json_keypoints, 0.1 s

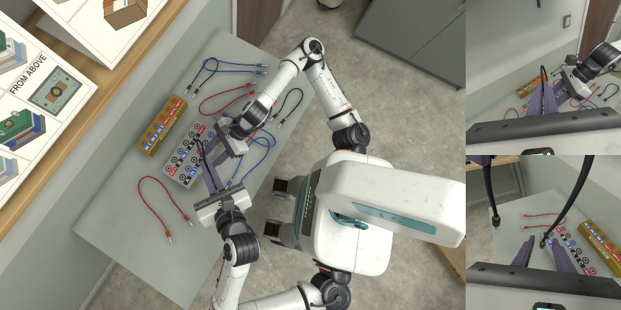R 503 -62 231, 49 53 -70, 65 -75 -11, 45. L 476 -21 401, 53 -68 -50, -79 -62 0, 5. Base. Camera 372 87 1085, 6 -22 -97, -97 -23 0
{"right": {"points": [444.4, -125.3, 314.5, 481.6, -37.6, 234.7, 524.0, -86.3, 227.3]}, "left": {"points": [412.2, 61.2, 460.4, 466.4, -28.4, 400.6, 486.2, -13.0, 400.5]}, "base": [0.0, 0.0, 0.000]}

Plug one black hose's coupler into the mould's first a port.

{"right": {"points": [444.6, -125.2, 313.9, 494.7, -52.4, 231.8, 511.0, -71.1, 229.0]}, "left": {"points": [412.3, 61.3, 460.4, 468.5, -26.8, 400.6, 484.2, -14.4, 400.6]}}
